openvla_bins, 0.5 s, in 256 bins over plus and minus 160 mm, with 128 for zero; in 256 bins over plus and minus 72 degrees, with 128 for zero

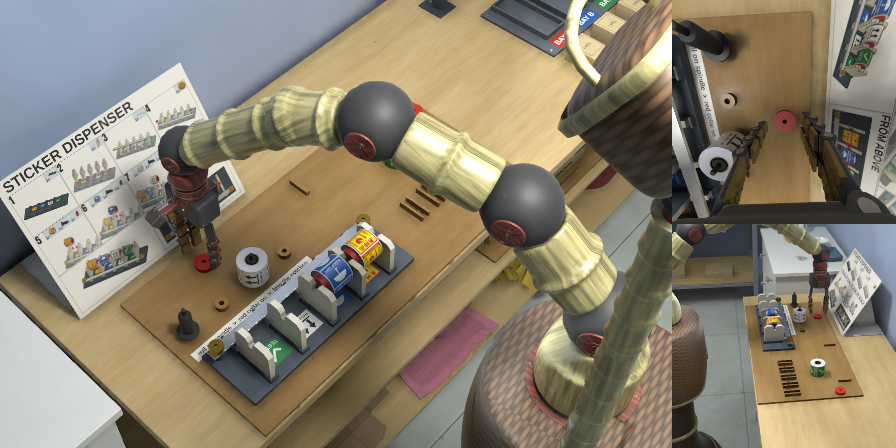R -252 50 1787, 0 62 78, -73 -54 43, 54. Base. Camera 1492, -1 -62 -79

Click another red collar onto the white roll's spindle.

127 139 142 129 128 127 56 128 128 128
